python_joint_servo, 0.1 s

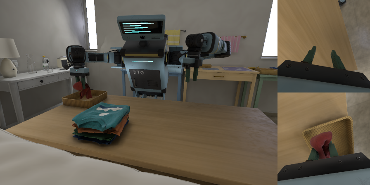R joints 126 48 -84 91 92 -98 48, 566 -291 120, 0 0 -100, -8 -100 0, 28. L joints 154 68 -106 111 105 -98 92, 461 369 184, 0 0 -100, -77 64 0, 50. Torso joints 301. Base. Camera 1383 343 354, -92 -28 -27, -29 96 0
right.servo_j([2.195, 0.837, -1.464, 1.597, 1.598, -1.705, 0.839])
right.gripper.move(0.028)
left.servo_j([2.685, 1.188, -1.844, 1.930, 1.824, -1.706, 1.604])
left.gripper.move(0.050)
torso.move(0.301)
base.move(0.000, 0.000, 0.000)

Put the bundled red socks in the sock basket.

right.servo_j([2.173, 0.851, -1.468, 1.598, 1.581, -1.683, 0.825])
